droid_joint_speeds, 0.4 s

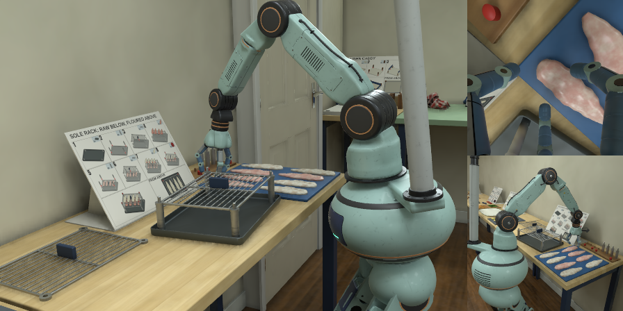R joints 40 34 102 18 31 141, 411 -338 54, 17 -4 -98, -95 27 -17, 70, tips 0 -43 146, 37 22 145, -37 21 146. Torso joints 286. Base. Camera 360 1325 495, -1 -97 -23, -100 2 -4

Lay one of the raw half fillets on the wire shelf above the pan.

[0.00, 0.10, 0.04, 0.08, -0.14, -0.08, 0.51, 0.000, 0.000, 0.000, 0.000, 0.000, 0.000, 0.000, 0.000, 0.000, 0.000, 0.000, 0.000, 0.000]
